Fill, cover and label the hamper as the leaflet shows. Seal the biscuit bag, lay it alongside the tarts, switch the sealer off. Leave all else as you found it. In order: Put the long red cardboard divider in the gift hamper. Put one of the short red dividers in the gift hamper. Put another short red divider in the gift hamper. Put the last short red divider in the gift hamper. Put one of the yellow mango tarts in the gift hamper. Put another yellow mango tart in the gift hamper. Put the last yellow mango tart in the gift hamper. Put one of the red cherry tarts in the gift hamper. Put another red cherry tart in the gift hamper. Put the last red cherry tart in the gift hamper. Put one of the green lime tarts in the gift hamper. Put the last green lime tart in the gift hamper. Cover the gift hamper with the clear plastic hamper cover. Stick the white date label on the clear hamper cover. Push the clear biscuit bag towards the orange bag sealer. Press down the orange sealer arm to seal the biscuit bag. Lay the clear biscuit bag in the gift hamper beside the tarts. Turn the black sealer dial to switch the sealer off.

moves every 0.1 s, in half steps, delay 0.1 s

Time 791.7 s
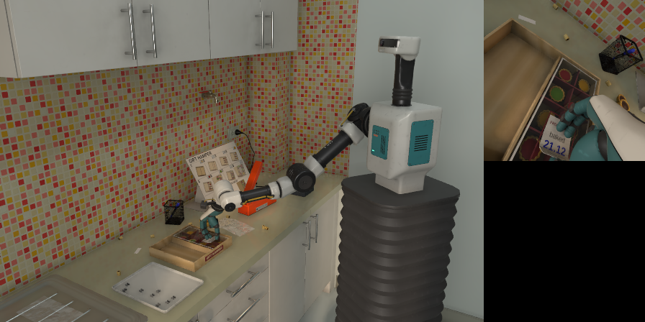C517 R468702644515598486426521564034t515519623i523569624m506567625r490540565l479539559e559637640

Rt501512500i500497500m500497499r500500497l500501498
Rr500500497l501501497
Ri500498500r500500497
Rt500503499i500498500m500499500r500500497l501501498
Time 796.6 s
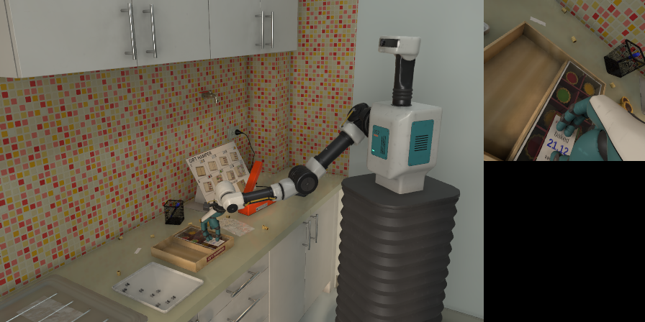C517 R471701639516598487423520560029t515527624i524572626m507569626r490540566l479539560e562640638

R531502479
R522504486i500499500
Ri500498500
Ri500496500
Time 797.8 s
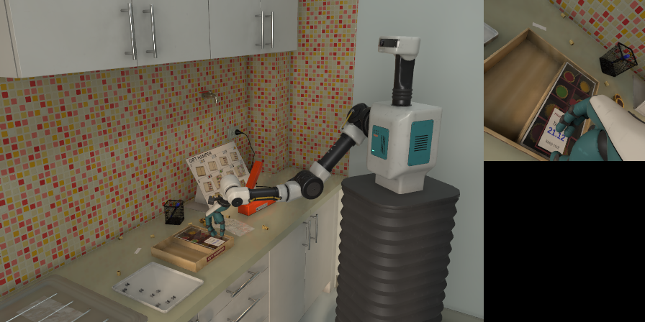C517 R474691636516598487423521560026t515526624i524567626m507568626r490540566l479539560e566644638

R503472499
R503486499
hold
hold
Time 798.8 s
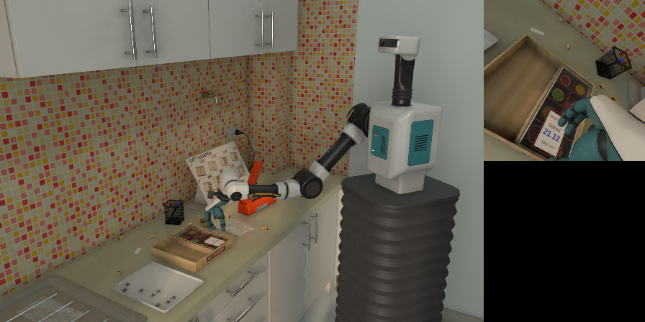C517 R474688636516598487423521560089t515495624i524603622m506593625r489546592l479538576e566643638

Rt501470483r498577517l490581514
Rt498487490i498510494r501554492l492566490
Rt499496496i499505496m499507495r503521491l497534479
Rt500498497r501510494l500510490
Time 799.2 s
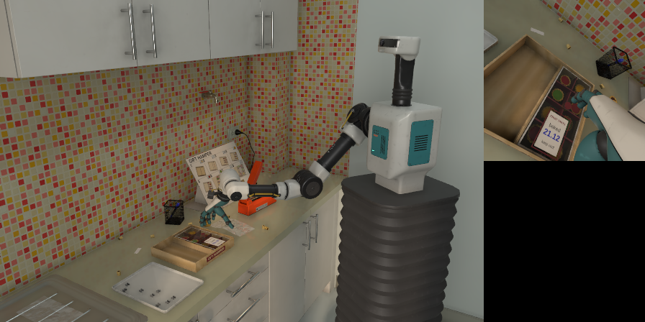C517 R474688636516598487423521560096t515465608i521627609m505627610r486625608l469617592e566643638

R503496497500496500500t501505504i500494504m500496504r501497503l503500501
R508496490499486502500t500510508i500495504m500490508r500496504l503494506
R512496483499472504500i500496504m500495504r500495504l501497504
R519496477498458506500t500503502i500497503m500495504r500496504l501498503
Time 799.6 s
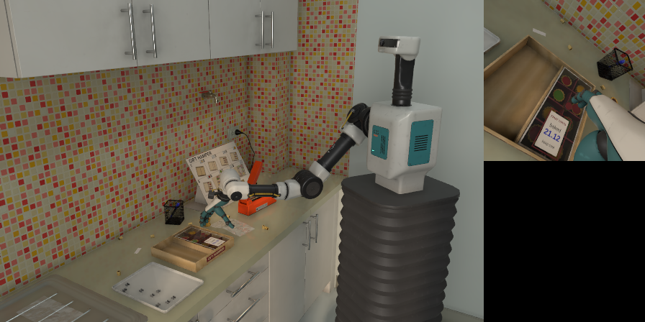C517 R475688635517598488419521555096t515471613i521624612m504623614r487625609l471618591e567645639

R520494473498450506500i500496504m500498502r500496504
R523496470498444506500t500499499i500496503
R523496470497442508500t500501501r500498501l500499501
R524496468497442508500
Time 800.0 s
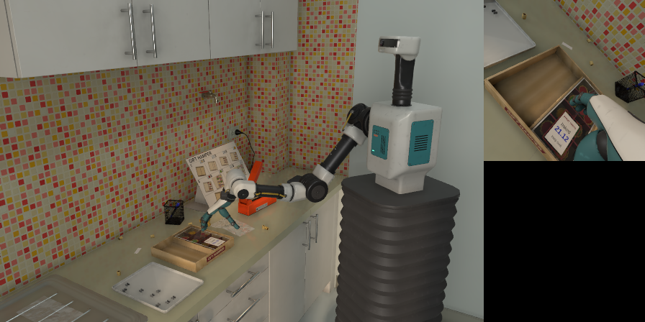C517 R479688630516598493404518523096t515472613i521620615m504620617r487621613l472617592e573650641

R524496468495444507500t500501501
R524496468495442507500i500498501m500499501
R526496469497442508500t500498499i501500500m500500501
R524496468497442508500t499500500m499500500
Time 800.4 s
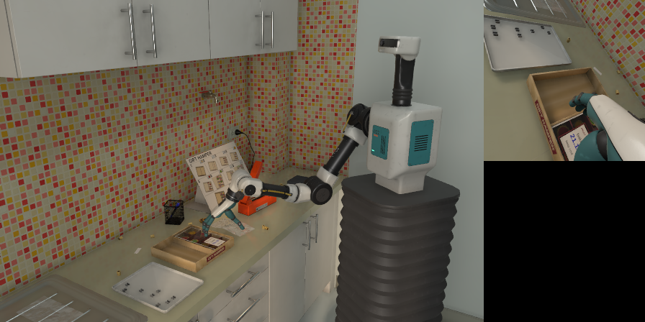C517 R483688624513599496402513483096t515474615i521619616m504620617r487620613l472617593e577652643

R524496468497442508500t500501500m500500499
R524496468497442508500
R526496469497442508500i499500500
R526496469495442507500
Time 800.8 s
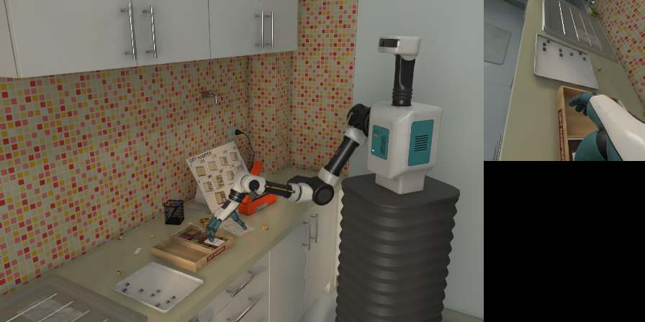C517 R487688618509600500416507446096t515475615i522619616m504620617r487620613l472617593e579653645

R526496467496442505500
R524496466498442506500
R524496466497444508500
R523496470497448508500
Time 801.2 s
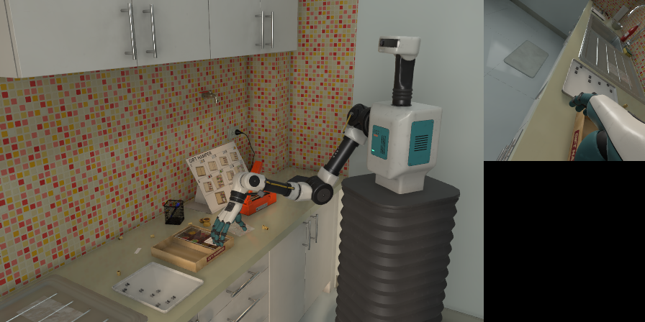C517 R491688612504600501444503417096t515475615i521619616m504620616r487620613l472617593e577652646

R522496474498454506500
R517496481499464504500
R512498485497476501500
hold
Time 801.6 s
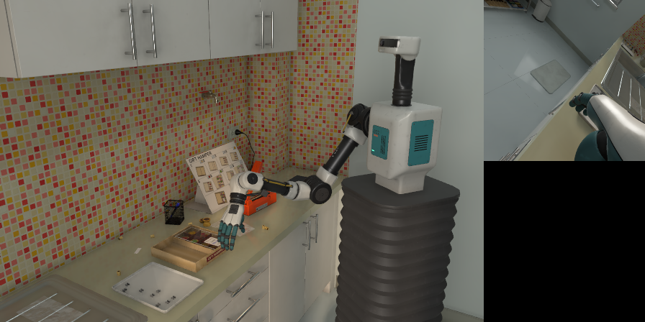C517 R495688607500600500471500404096t515475615i521619616m504620616r487620613l472617593e575651645

R503496497
hold
hold
hold
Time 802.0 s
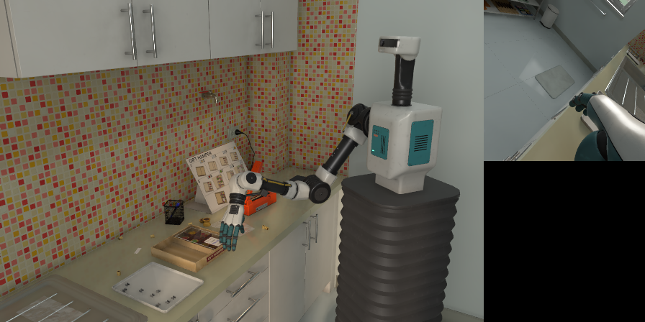C517 R495688606501600499473500404096t515475615i521619616m504620616r487620613l472617593e575651645

hold
B500498498
B501490488
B502478472
B502466456
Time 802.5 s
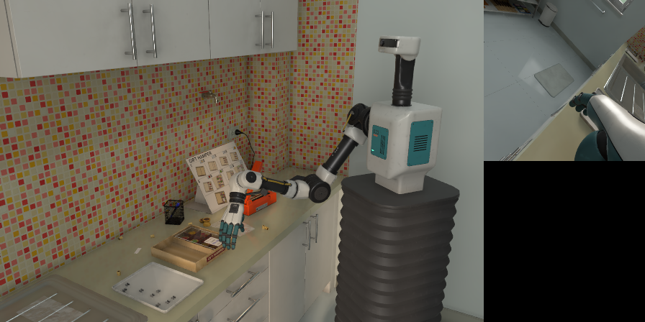C517 R494687614501600500470500405096t515475615i521619616m504620616r487620613l472617593e575651651

B502457445
B501452438
B501451437
B502453440
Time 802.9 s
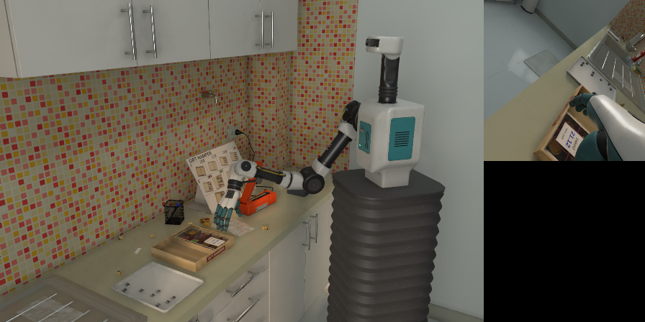C517 R489688658501600499454500411096t515475615i521619616m504620616r487620613l472617593e576651679

B502462451
B501472464
B500485481
hold
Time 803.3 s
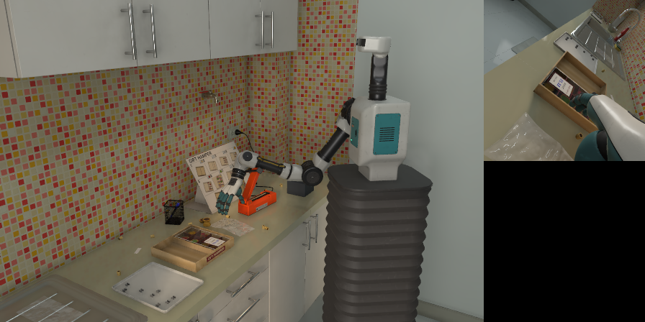C517 R491688686500600499444499417096t515475615i521619616m504620616r487620613l472617593e580651696

R503496492
hold
hold
hold
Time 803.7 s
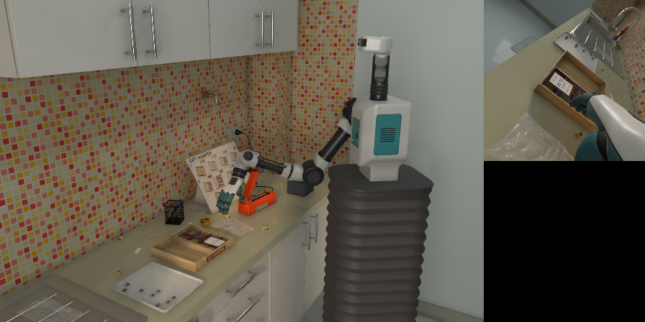C517 R492688684500600499444500417096t515475615i521619616m504620616r487620613l472617593e580651696

hold
hold
hold
R501498496
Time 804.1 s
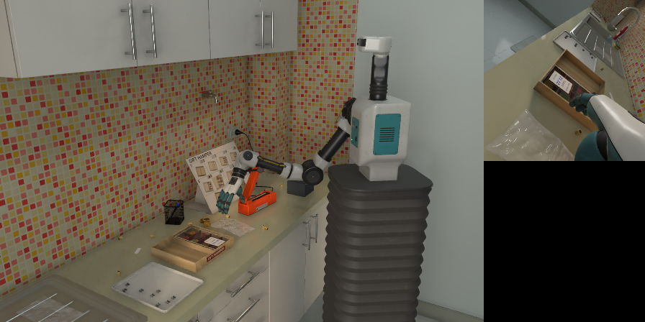C517 R492688685500600499444500417096t515475615i521619616m504620616r487620613l472617593e580651697

R499514496502498501500
R499528496
R500534494
R501530496
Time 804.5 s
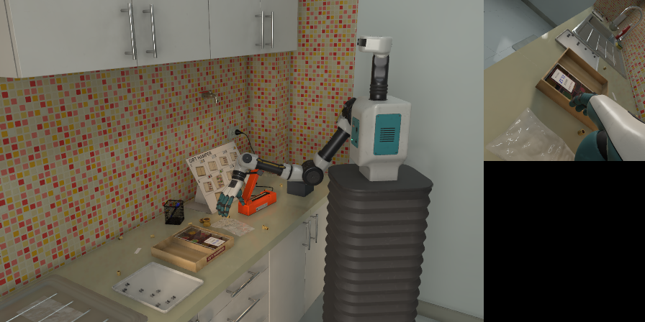C517 R491693685501600500445500416096t515475615i521619616m504620616r487620613l472617593e580651696

R501518498
R503506499
hold
hold
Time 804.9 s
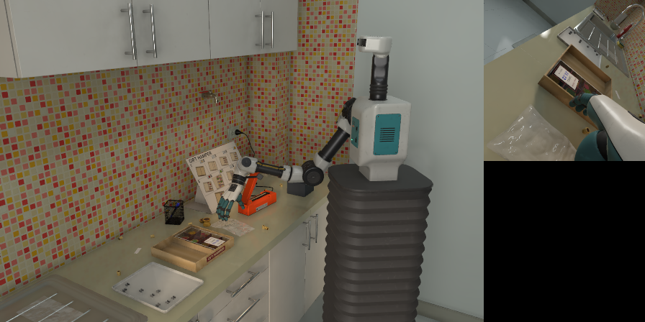C517 R491695685500600500445500416096t515475615i521619616m504620616r487620613l472617593e580652695

R501510496501498503500
R501526496
R503536497500498500500
R501536498500498500500
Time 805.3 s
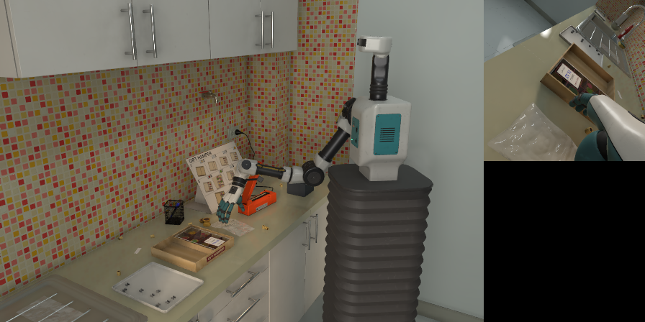C517 R491701684500600500446500416096t515475615i521619616m504620616r487620613l472617593e580652695

R501536498
R501536498
R503534499
R503528499
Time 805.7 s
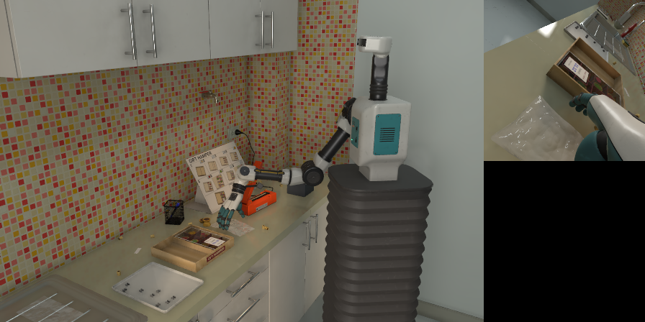C517 R491708684500600500447500415096t515475615i521619616m504620616r487620613l472617593e579651694

R503516499
hold
hold
hold
Rt500507505i500489507m500489507r500488508l500490508
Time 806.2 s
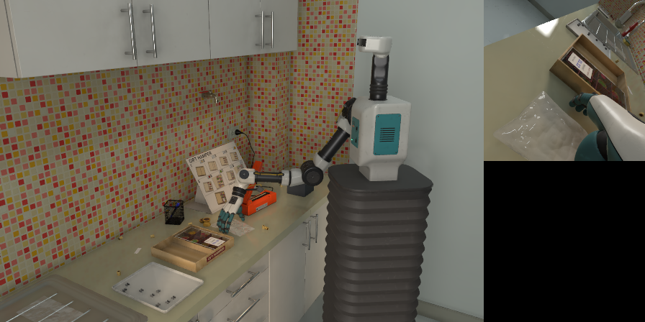C517 R491710684500600500447500415096t515475615i521619616m504620616r487620613l472617593e579651694

Rt500511508i500488508m500489508l500489508
Ri500487507m500489507r500487506l500489508
Rt500506503i500485504m500488503r500487502l501490506
Rt500514503i500488502m500488501r500488501l501492505
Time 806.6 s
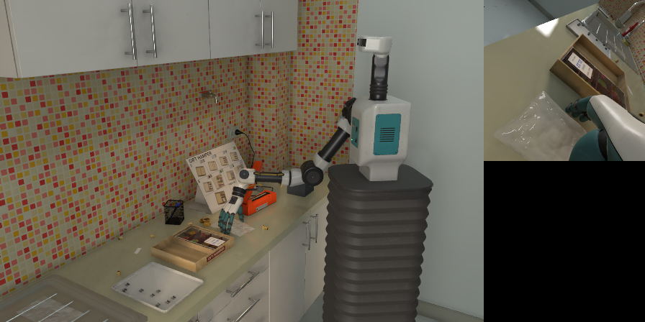C517 R491710684500600500447500415096t515485622i521603625m504606625r487604621l472603603e579651694

Rt500513502m500488500r500489500
Rt500509501i500495500m500495500r500495500l500496502
Rm500495500r500496500
Rt500502500i500499500m500499500r500495500l500493503
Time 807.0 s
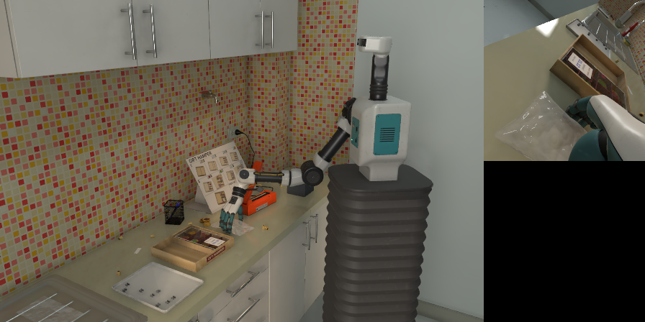C517 R491710684500600500447500415082t515498624i521594625m504595625r488594621l472596606e579651694

Rt500503500i501500500m500499500r500494500
Ri500499500m500499500l500495502
Rt500502500r500497500l500497501
Rt500502500i500498500m500498500
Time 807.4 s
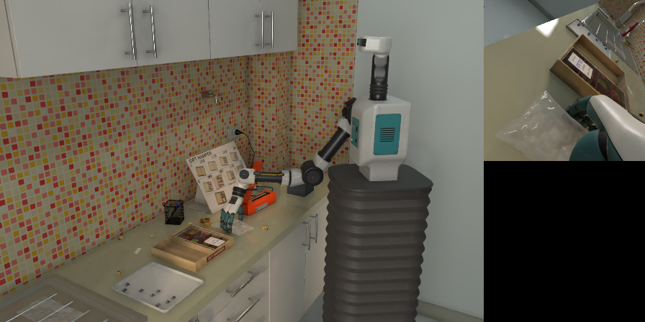C517 R491710684500600500447500415078t515500624i521593625m504593625r488589621l472590609e579651694

Rr500498500l500499500
Rt499502500m500498500r500498500l500499500
Ri500499500r500498500l500499500
Rt500502500i500498500r500498500l500499500
R504496495m500499500r500498500l500499500
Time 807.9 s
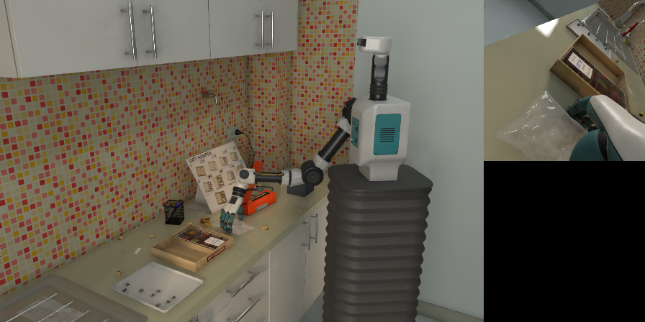C517 R491710684500600500447500415074t515502624i521591625m504591625r488587621l472588609e579651694

R510496489t500502500r500498500l500499500
R517496482i500499500m500498500r500498500l500499500
R521496482t500502500r500498500l500499500
R519492481i500499500l500499500
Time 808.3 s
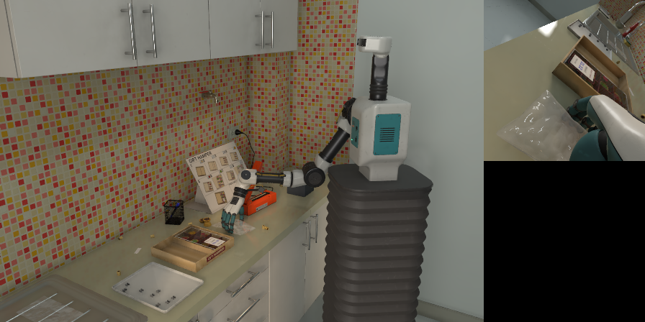C517 R493710682499600500447500415071t515503624i521590625m504589625r488585621l472586609e582653693

R519486483i500498500m500499500r500498500l500499500
R513472487t500502500m500499500l500499500
R510456491l500499500
R506442494t500502500i500499500m500498500r500499500l500499500
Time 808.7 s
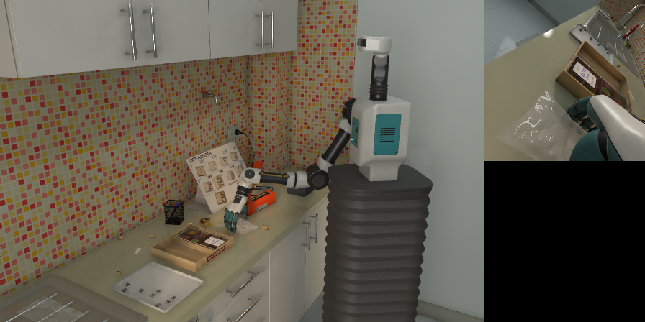C517 R496706680499600500446500416068t515505624i521588625m504588625r488583621l472585609e585655692

R506436494r500498500l500499500
R506438496i500498500l500499500
R504448495t500502500m500499500l500499500
R503460497r500499500l500499500
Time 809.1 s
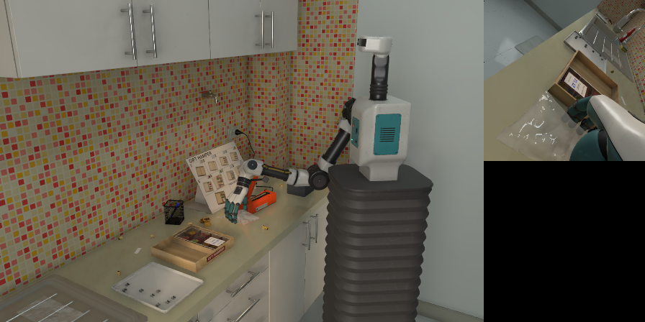C517 R497693679499600500446500416065t515506624i521586625m504586625r488581621l472583609e585655691

R503476497i500499500m500499500r500499500
Rt500502500m500499500l500499500
Ri500499500r500499500
Ri500498500m500499500r500498500l500499500
Rm500499500
Rt500502500m500498500l500499500
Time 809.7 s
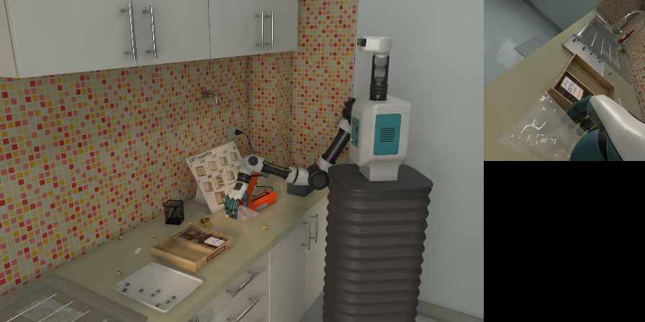C517 R497692679500600500447500415060t515509624i521584625m504584625r488579621l472581609e585655691

hold
Ri500499500r500499500l500499500
R503494497l500499500
R516482497i500499500m500499500r500498500
R534468495503498503500t500501500i500499500l500499500
R557454494507496505500
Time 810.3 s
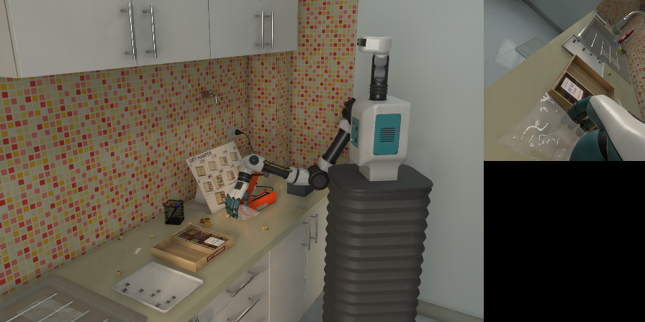C517 R501688679498600501447500415059t515509624i521583625m504583625r488578622l472580609e587656691

R578446495508494507500t500502500i500499500
R594454505508494507500i500499500m500499500l500499500
R605470515508494507500r500499500
R605492532508494507500i500499500
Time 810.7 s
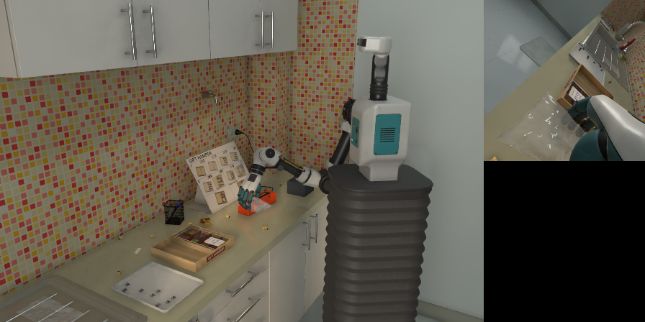C517 R517681680493600506450502413057t515511624i521583625m504582625r488577622l472579609e601661691

R601508545510492508500
R594520558510492508500i500499500m500499500l500499500
R588526564508494507500t500501500
R582528569508494507500
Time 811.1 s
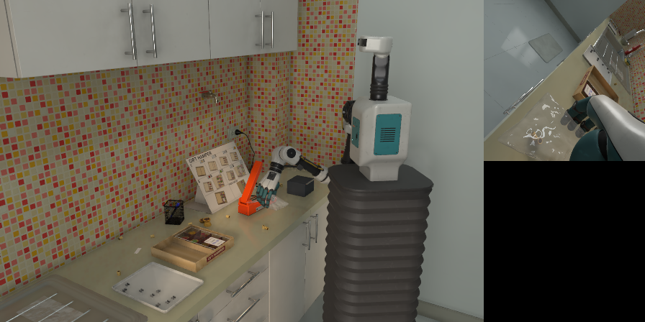C517 R535684691487598512454505411056t515511624i521582625m504581625r488577622l472579609e624662709

R576528573508494507500i500499500r500499500
R568524572510494508500
R562522572508494507500t500501500
R552518564508494507500
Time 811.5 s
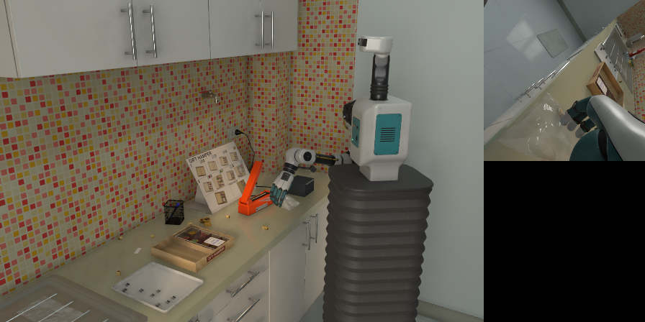C517 R550689706481597518457508410055t515511624i521581625m504581625r488576622l472578609e643642741

R542516557506494506500m500499500l500499500
R531512551506496506500
R519510543505496504500t500501500i500499500r500499500
R502508532503496503500
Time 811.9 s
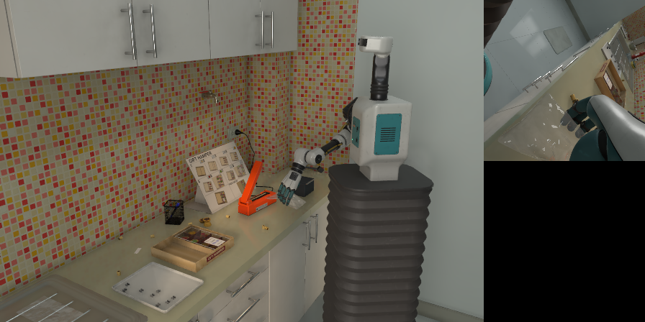C517 R557692717477595521460510409055t516512624i521581625m504580625r488576622l472578609e641612763

R491506520
R490502509t499502500
R496500501
hold
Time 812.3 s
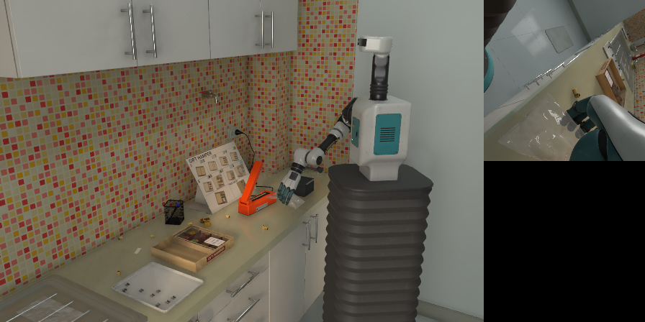C517 R556693720476595521460510409053t515513624i521581625m504580625r488575622l472577609e637607766

Ri500499500m500499500r500499500l501499500
hold
R492496497
R478490501502496501500
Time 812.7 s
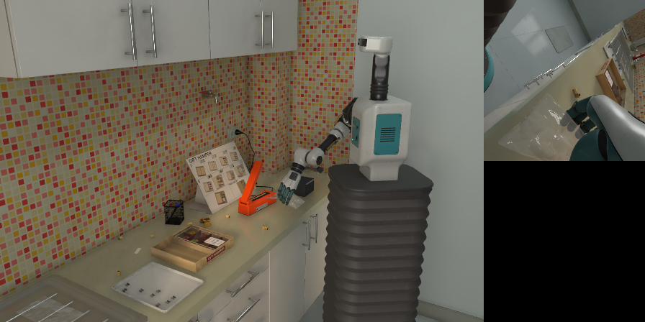C517 R556693720476595521460510409052t515513624i521580625m504580625r488575622l473577609e637607766

R464486507502492501500
R456488517
R453490526500496500500
R453494530
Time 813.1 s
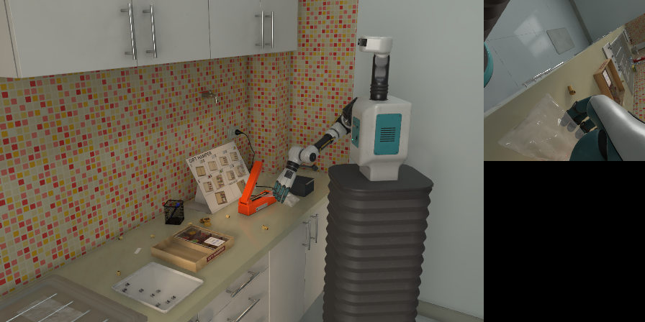C517 R548691724475595520464510407052t515513624i521580625m504580625r488575622l473577609e634609765

R454494535
R455496533
R456500529
R463512517
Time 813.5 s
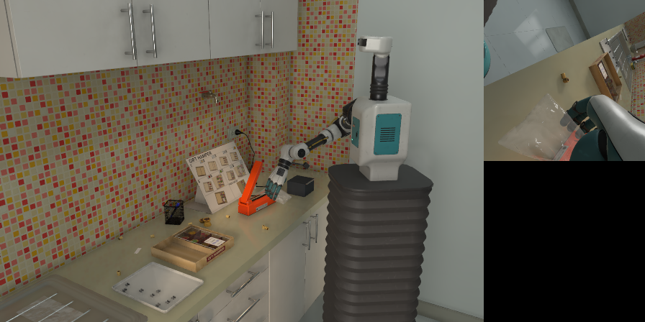C517 R539691731475595520464510407052t515513624i521580625m504580625r488575622l473577609e631616763

R472522503
R481528493
R489528490
R496528492
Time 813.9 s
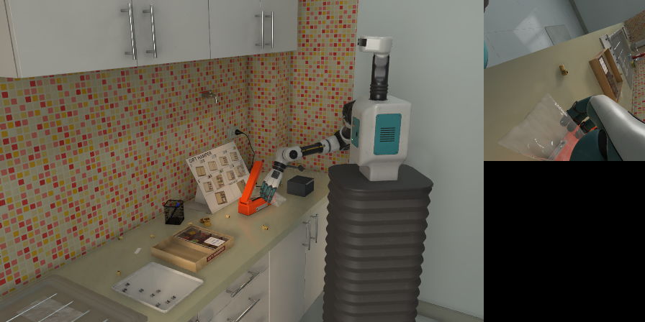C517 R535696731475595520464510407052t515513624i521580625m504580625r488575622l473577609e630631754

R501528496
R501526496
R504524495
R507518492
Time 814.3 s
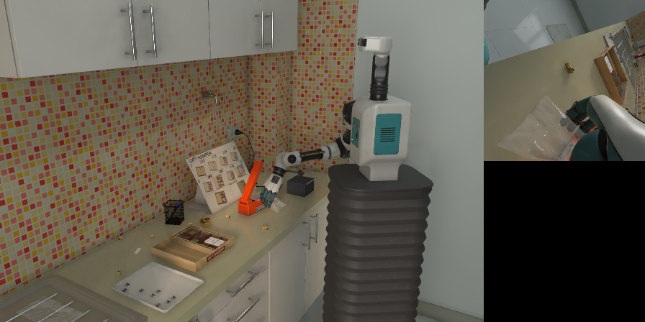C517 R535702730475595520464510407052t515513624i521580625m504580625r488575622l473577609e631637749

R507512492
R505504491
hold
R501498498
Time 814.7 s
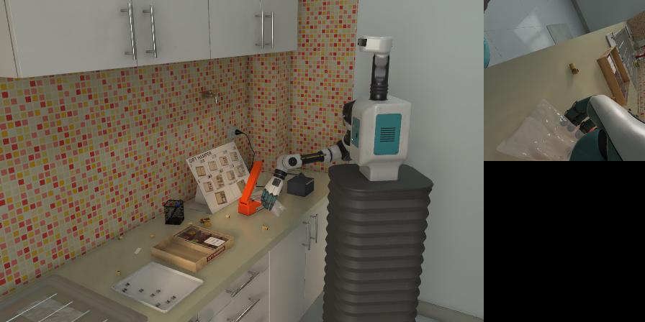C517 R536704729474595520464510407052t515513624i521580625m504580625r488575622l473577609e632639747

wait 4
R497498497
hold
hold
hold
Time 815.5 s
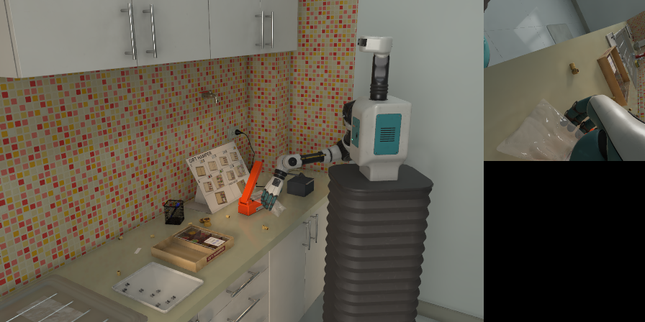C517 R536704729474595520464510407052t515513624i521580625m504580625r488575622l473577609e632639747

Rm500501500r500501500l500501500
Rt500491501i500509501m500509501r500511501l499510499
Rt500479499i500522499m500522500r500523502l500518497
Rt501474497i500526497m500527498r500529499l500525492
Ri500518496r500519498l501516494
